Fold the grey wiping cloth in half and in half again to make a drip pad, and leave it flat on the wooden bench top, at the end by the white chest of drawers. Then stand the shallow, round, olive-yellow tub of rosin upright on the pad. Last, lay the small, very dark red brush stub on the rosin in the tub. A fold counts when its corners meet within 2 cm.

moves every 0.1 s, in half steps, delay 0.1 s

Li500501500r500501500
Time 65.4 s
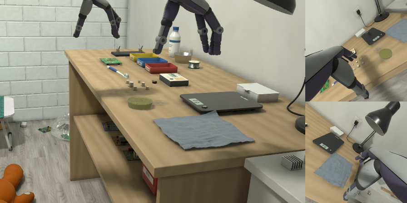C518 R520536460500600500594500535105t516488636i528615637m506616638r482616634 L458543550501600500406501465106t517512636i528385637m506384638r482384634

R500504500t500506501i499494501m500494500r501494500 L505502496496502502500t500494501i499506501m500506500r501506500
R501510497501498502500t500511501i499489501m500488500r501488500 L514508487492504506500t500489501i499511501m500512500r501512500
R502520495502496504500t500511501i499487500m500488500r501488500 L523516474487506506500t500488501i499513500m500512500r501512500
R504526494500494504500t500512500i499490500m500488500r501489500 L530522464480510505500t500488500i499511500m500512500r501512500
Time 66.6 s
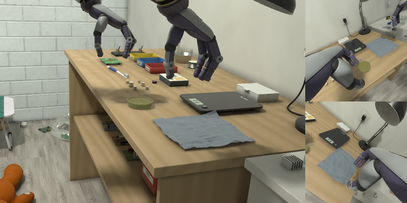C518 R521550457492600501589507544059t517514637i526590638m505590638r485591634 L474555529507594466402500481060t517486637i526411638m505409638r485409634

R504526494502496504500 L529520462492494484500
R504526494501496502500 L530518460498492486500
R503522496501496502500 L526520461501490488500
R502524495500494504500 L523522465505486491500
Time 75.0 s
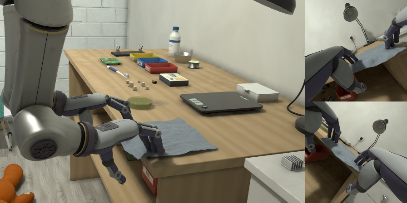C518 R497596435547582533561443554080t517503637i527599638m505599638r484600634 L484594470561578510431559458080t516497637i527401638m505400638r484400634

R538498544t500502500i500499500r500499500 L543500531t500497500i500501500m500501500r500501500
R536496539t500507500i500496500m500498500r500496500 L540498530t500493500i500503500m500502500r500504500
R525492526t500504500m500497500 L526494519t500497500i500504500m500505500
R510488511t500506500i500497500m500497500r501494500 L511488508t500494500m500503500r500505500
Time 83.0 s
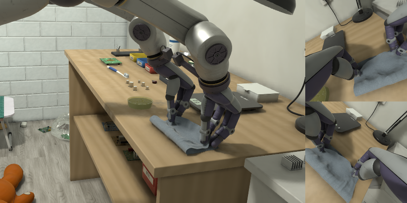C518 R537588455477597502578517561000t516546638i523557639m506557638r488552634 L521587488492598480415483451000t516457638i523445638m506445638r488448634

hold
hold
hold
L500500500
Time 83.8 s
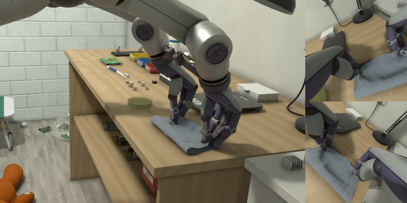C518 R538587455477597502578517561000t516546636i523560639m505563638r487562635 L523587489493598479415483451000t516456637i523441639m506442638r487438635

R507496506t500469500i502525499m500517499r498522498 L507498506t500529500i502475498m500479500r498478498
R507496506502500499500t500483499i501513498m500511499 L509496505499500498500m500485499
R505498506r500502499 L509496505t499508499r500498499
R506496504501498497500t500498500 L507496506501500497500
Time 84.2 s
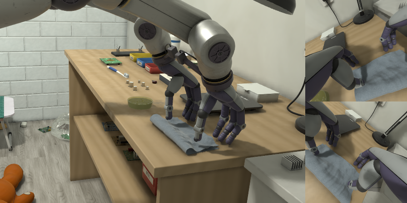C518 R539587457477597504578516561057t517514637i526588638m505587638r485590634 L524586490494598479414484451057t517486637i526412639m505413638r485410634

R508492507502496495500 L507492506500500496500
R511484508504496494500 L510484507498498496500
R511478508503492492500 L512474521498498496500t500498500i500502500m500503500r500503500
R507472506500488491500 L506464541501496497500
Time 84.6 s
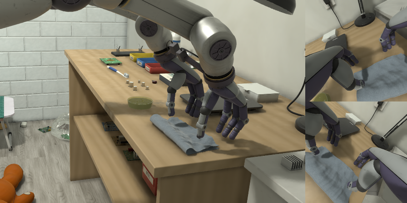C518 R541584458481598505576512563060t517513637i526589638m506589638r485590634 L526583491496598479414486450060t517486637i526411638m505410638r485410634

R500472500498484490500 L497460565504492500500
R494480492496478491500 L488466578506490504500
R490488489494474492500 L481468588506490504500
R488490488493472490500 L479468592506490504500
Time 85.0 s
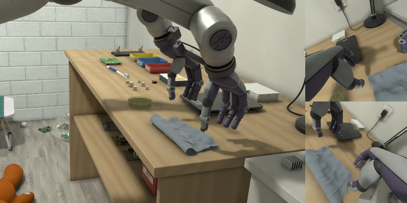C518 R541579457488599500567508574060t517513637i526589638m505589638r485590634 L525575506497598481418487445055t517484637i526413638m505413638r485412634

R488490488493472490500 L479468592506490504500
R488490488493470490500 L481472591506490504500
R486494489495468489500 L479478592506488504500
R487496486494470487500 L480484593507488501500
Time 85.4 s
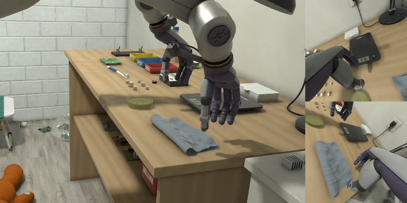C518 R539577455496600493550508586060t517513637i526589638m505589638r485590634 L521569527496599485423487438055t517484637i526413638m506413638r485412634

R487500486494470487500 L480494593507488501500
R486502489495468489500 L479498592505488502500
R487504486497468488500 L479502592505488502500
R487504486496468486500 L480502593507490501500
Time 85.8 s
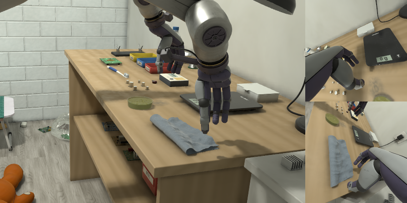C518 R536577452507599490531507595060t517513637i526589638m505589638r485590634 L517568545496599489428489431055t517484637i526413638m505413638r485412634

R487506486494468487500 L479504592506490499500
R487504486495470489500 L478504594506488499500
R486504484497472488500 L479502592508488498500
R487506486497472488500 L480502589507490497500
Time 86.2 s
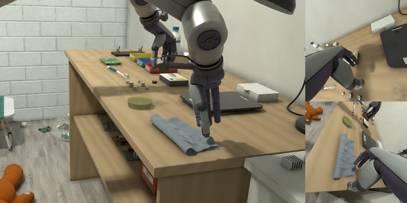C518 R534578449520597490506509599060t517513637i526589638m505589638r485590634 L511568568497600493435493424055t517484637i526413638m505413638r485412634

R488506488497474488500 L482502579507490497500
R490504489498476490500 L485504567505492497500
R494502492498482492500 L488502550504494498500
R494502496498488496500 L493502536504496498500
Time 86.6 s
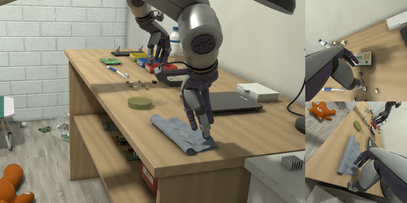C518 R532579446530595493488511599060t517513637i526589638m505589638r485590634 L507569585499600497440497420055t517484637i526413638m505413638r485412634

R496500495499492498500 L496500520
hold
L500500500500498500500
hold
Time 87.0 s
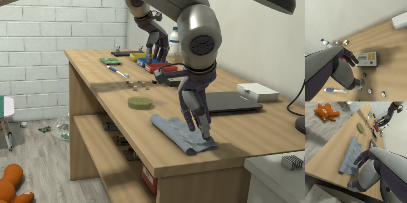C518 R531579446532595494483512598060t517513637i526589638m506589638r485590634 L507569588500600499441499419055t517484637i526413638m505413638r485412634

L500500500
R504506503
R509518505500498500500
R510528507
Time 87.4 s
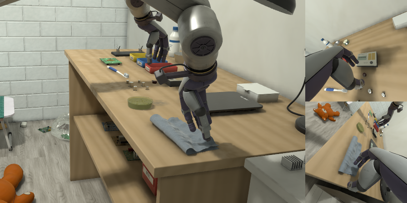C518 R532580446532595494483512598060t517513637i526589638m505589638r485590634 L507569588500600499442499419055t517484637i526413638m506413638r485412634

R509532505
R506528504
R503522501
R501512502
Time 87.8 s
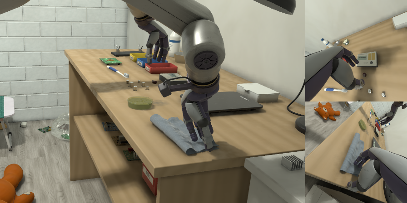C518 R533586447532595494482512598060t517513637i526589638m506589638r485590634 L507569588500600499442499419055t517484637i526413638m505413638r485412634

hold
R500500500
hold
hold
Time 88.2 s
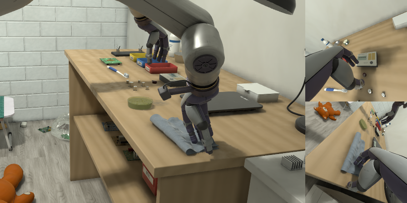C518 R533587447532595494482512598060t517513637i526589638m506589638r485590634 L507569588500600499442499419055t517484637i526413638m506413638r485412634

R500502500500498500500
R502504499
R502506499
R502506499
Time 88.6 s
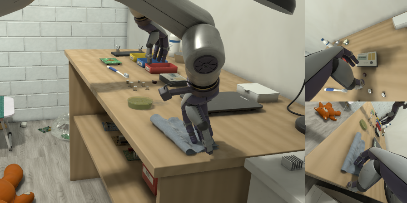C518 R534587447532595495482512598060t517513637i526589638m505589638r485590634 L507569588500600499442499419055t517484637i526413638m505413638r485412634

R502506499
hold
hold
Ri500501501
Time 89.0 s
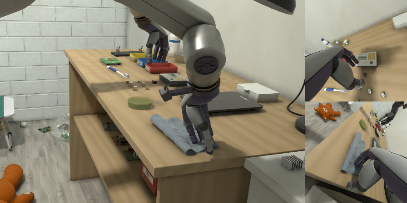C518 R534588447532595495481511598060t517513637i526589638m505589638r485590634 L507569588500600499442499419055t517484637i526413638m506413638r485412634

hold
hold
R500508491
R500508476497502499500
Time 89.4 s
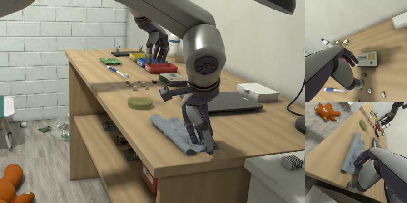C518 R534587447532595496481511598060t517513637i526589638m505589638r485590634 L507569588500600499442499419055t517484637i526413638m506413638r485412634

R497508464
R495508456498504501500
R495508456i500497500
R495508456497502499500i500496500
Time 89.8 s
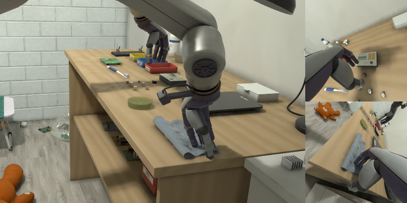C518 R533587440532595495484510598062t517513637i526593639m505589638r485590634 L507569588500600499442499419055t517484637i526413638m506413638r485412634

R495506456497504499500i500495499
R494506454
R496506458497502499500i500495499
R496506467
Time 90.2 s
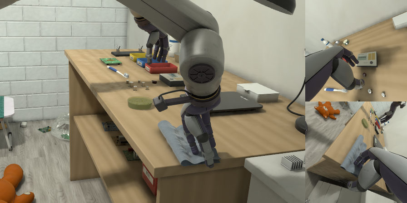C518 R532588432532595494486511598060t517513637i526590638m506589638r485590634 L507569588500600499442499419055t517484637i526413638m506413638r485412634

R496506478i500498500
hold
Ri500499501
Ri500499501
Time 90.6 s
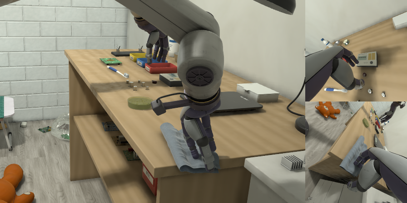C518 R532588427533594494486511598060t517513637i526588637m505589638r485590634 L506569588500600499442499419055t517484637i526413638m506413638r485412634

hold
R498502496501500502500t500495500i501506500m500506500r500505500
R500496496507500506500t500490500i501513500m500511500r499511500
R502494495514500507500t500488500i502517500m500512500r499512500
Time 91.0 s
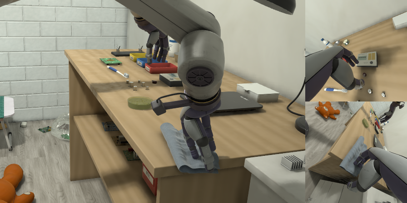C518 R531587427531595496486509599065t517510637i526591638m505593638r484593634 L507569588500600499442499419055t517484637i526413638m506413638r485412634

R503500492521500508500i501510500
R504508489524502509500i500503500
R503512488527502510500
R501512488527500511500i500499500
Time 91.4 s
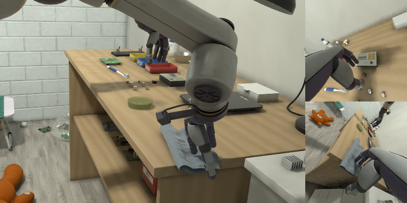C518 R532588426526596510487493599086t517500637i527603638m506602638r484603634 L507569588500600499442499419055t517484637i526413638m506413638r485412634

R501514488528500509500
R503514492528500509500
R502516490528500509500
R501516493528502509500
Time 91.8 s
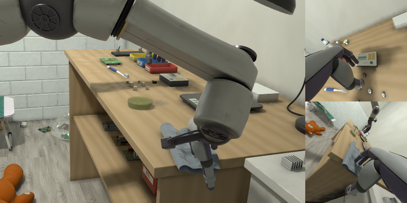C518 R532590424520594528488474596086t517500637i527603638m506602638r484603634 L507569588500600499442499419055t517484637i526413638m505413638r485412634

R499516494527502510500
R500516504524502509500
R500514515524500509500
R500510533519498507500
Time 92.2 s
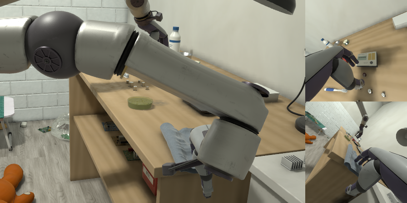C518 R532593425513587548492453588086t517500637i527603638m505602638r484603634 L507569588500600499442499419055t517484637i526413638m506413638r485412634

R499506554
R499500564503500501500t500501500r500499500
R499498560t500506501i500498500m500498500
R501494544t500502500i500499500r500498500
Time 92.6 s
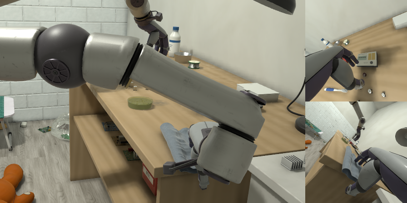C518 R531594437510584554492447584086t517500637i527603638m505602638r484603634 L507569588500600499442499419055t517484637i526413638m505413638r485412634

R500488520t500503500i500496500m500496500r500496500
R501484502t500502500i500496500m500495500r500495500
R503482492t500504500r500495500
R502484490i500496500m500495500r500495500
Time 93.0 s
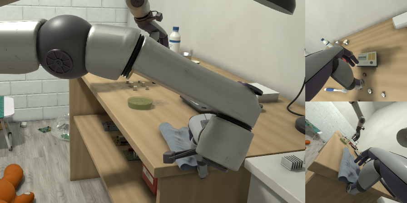C518 R532592440511584554492447584077t517504637i527599638m505598638r484598634 L507569588500600499442499419055t517484637i526413638m505413638r485412634

R502484490t500503500i500496500m500496500r500496500
R503484492t500503500i500496500m500495500r500495500
R501484493t500503500i500496500m500496500r500496500
R500488496t500503500i500496500m500495500r500495500
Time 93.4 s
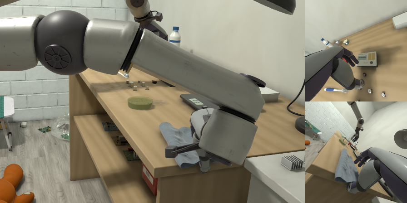C518 R532588439511584554492447584069t517508637i526594638m506592638r484593634 L507569588500600499442499419055t517484637i526413638m505413638r485412634

R499492498t500503500i500496500m500496500r500496500
R499496498t500504500i500496500m500495500r500495500
R498500496i500496500m500494500r500495500
R500502496t500504500i500495500m500494500r500495500
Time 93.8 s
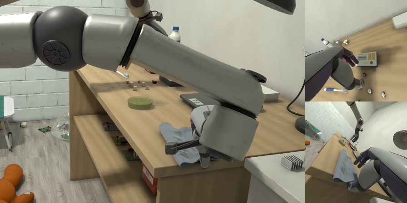C518 R532587438511584554492447584060t517512637i526589638m505587638r485587634 L507569588500600499442499419055t517484637i526413638m506413638r485412634

R500502496t500504500i500495500m500494500r500495500
R500502496t500504500i499495500m500494500r500495500
R500502496t500504500i499494500m500494500r500495500
R500502496t500505500i499494500m500494500r500495500
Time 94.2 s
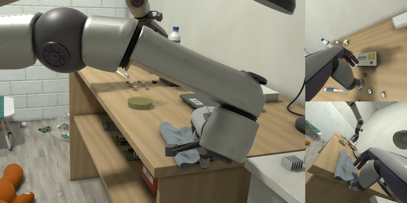C518 R532587437511584554492447584048t517516637i525583638m505579638r486581634 L507569588500600499442499419055t517484637i526413638m506413638r485412634

R502502495t500505500i499494500m500494500r500495500
R502502495t500505500i499494500m500494500r500495500
R500502496t500505500i499494500m500494500r500495500
R500502496t500506500i499494500m500494500r500495500
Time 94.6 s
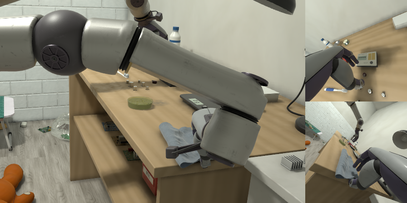C518 R532587436511584554492447584035t517522637i525576638m505572638r486575634 L507569588500600499442499419055t517484637i526413638m506413638r485412634

R500502496t500506500i499494500m500494500r500495500
R500502496t500506500i499494500m500494500r500495500
R500502496t500506500i499494500m500494500r500495500
R500502496t500506500i499494500m500494500r500495500
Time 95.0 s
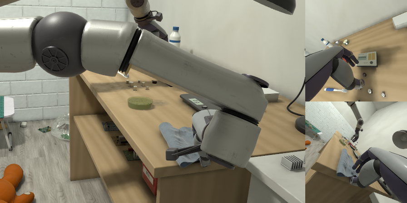C518 R532588435511584554492447584021t517529637i524568638m505564638r487569634 L507569588500600499442499419055t517484637i526413638m506413638r485412634

R499500494t500506500i499493500m500494500r500495500
R499500494t499506500i499493500m500494500r500495500
R500502496t499506500i499493500m500494500r500495500
R500502496t500506499i499493499m500494499r500495500
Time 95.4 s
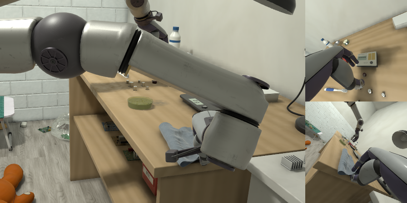C518 R532588434511584554492447584008t517535637i523561639m505557638r487563634 L507569588500600499442499419055t517484637i526413638m506413638r485412634

R500502496t500507499i499493498r500495500
Rt500506500m500498500r500495500
Rr500495500
R502500499t500505498m500498499r500495500
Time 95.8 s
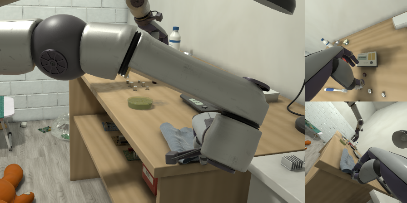C518 R532588433511584554492447584000t516540638i523555638m505553638r488556634 L507569588500600499442499419055t517484637i526413638m505413638r485412634

Rt501514495i499492497m500495497
Rt502521492i499487495m500493496
Rt502523492i499487495
R498492505497500499500
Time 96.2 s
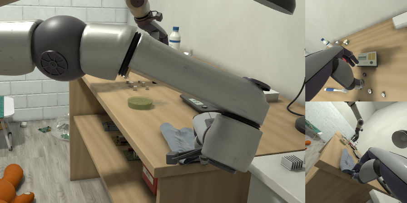C518 R532588433511584554492447584000t516540637i523554638m505553638r488552634 L507569588500600499442499419055t517484637i526413638m505413638r485412634

R496472515488498499500
R496454529481498498500
R493446543474498497500
R490448553469498495500
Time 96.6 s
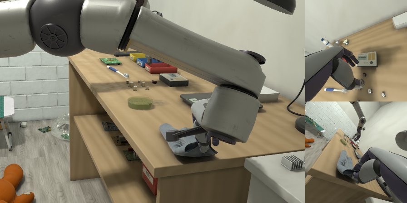C518 R532582437511588545491455589000t516540637i523554638m506553638r488552634 L507569588500600499442499419055t517484637i526413638m506413638r485412634

R489454561464498495500
R487468561464498495500
R488482559464500495500
R490494553464500493500
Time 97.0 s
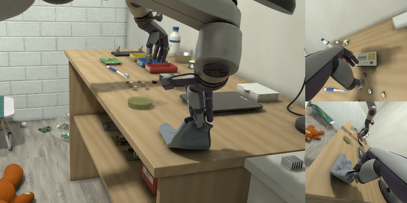C518 R529574449514597521489480597000t516540637i523554638m506553638r488552634 L507569588500600499442499419055t517484637i526413638m506413638r485412634

R491506551463500491500
R490514549464500490500
R489522547469500490500
R491526542472500491500
